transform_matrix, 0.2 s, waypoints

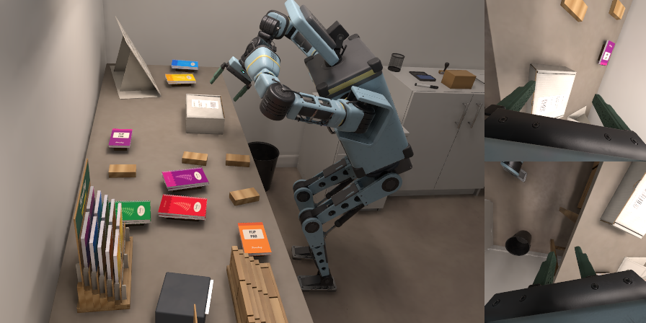R 428 -268 180, 22 0 -97, 74 65 17, 37. L 564 55 201, 57 6 -82, 81 7 58, 110. Base. Camera 611 1649 882, -8 -84 -53, -99 3 10
right matrix: -0.635 0.739 0.224 0.428 0.759 0.651 0.001 -0.268 -0.146 0.171 -0.975 0.180; gripper: 0.037
left matrix: -0.096 0.814 0.573 0.564 0.995 0.074 0.061 0.055 0.007 0.576 -0.817 0.201; gripper: 0.110
base: 0.000 0.000 0.000

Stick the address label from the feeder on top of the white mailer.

done
